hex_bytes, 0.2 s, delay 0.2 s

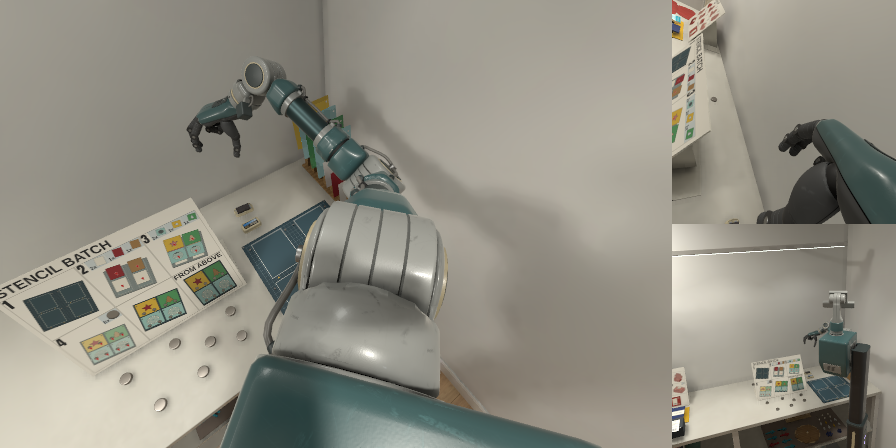R -297 467 528, -24 96 -12, -97 -24 4, 74, tips 15 1 124, 24 89 126, 6 93 125, -10 40 66, -21 39 60. Base. Head -77 57. Camera 785, 0 84 55, 100 0 0

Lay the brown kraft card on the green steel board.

71F57C8127A373D9689777FF8498017FE79F80080079E801800800800800800800800800800800800
